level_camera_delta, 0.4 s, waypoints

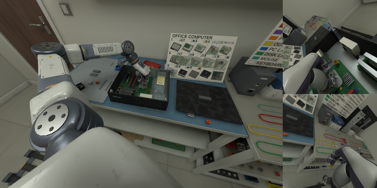R 454 325 -6, 0 100 0, 71 0 70, 37, tips 15 20 124, 24 73 125, 6 73 125, -10 40 66, -22 39 60. L 10 447 503, 0 100 0, -92 0 38, 5, tips 17 -33 124, 16 -61 125, 6 -45 63, -10 -42 56, -22 -41 51. Base. Head 45 48. Camera 511, 0 74 67, 100 0 0

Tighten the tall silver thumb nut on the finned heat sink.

R500500500500500500501t500500500i500500500m500500500r500500500l500500500 L501501500500614500495t500487496i502512496m500500500r500500500l501500500 B500500500 E499500
